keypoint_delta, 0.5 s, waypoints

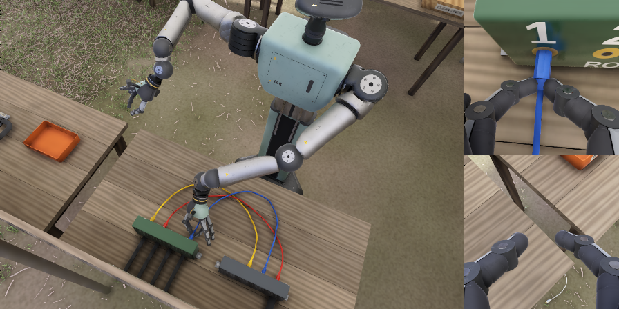R -366 1051 828, -64 71 -30, -44 -1 90, 25, tips 0 -22 145, 23 102 129, 0 21 147, -23 101 131. L -84 1253 354, -16 74 -65, -91 15 39, 1, tips 0 10 143, 23 -83 143, 0 -9 145, -23 -79 145. Base. Camera 2148, 5 86 50, 100 -6 0

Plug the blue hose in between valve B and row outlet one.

R500500501499499503503499495t500500500i500500500m500500500r500503497 L504485506475505513527497491t500516502i500482487m500486501r500476485 B500500500
